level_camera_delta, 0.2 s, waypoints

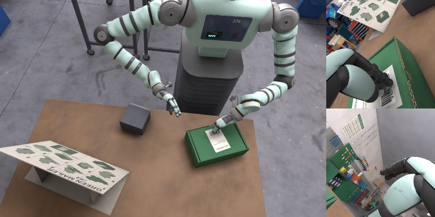R 89 847 486, 39 56 -73, 26 -83 -50, 81, tips 13 -10 103, 18 88 105, 3 89 105. L 286 931 447, -19 98 -11, 84 22 50, 0, tips 10 -38 102, 19 -40 105, 3 -42 104. Base. Camera 1023, 4 86 52, 100 -4 0

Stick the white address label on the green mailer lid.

R500501499500500500500t500499500i500502499m500499500 L501494501501500500500t501500501i500499500m500501500 B500500500
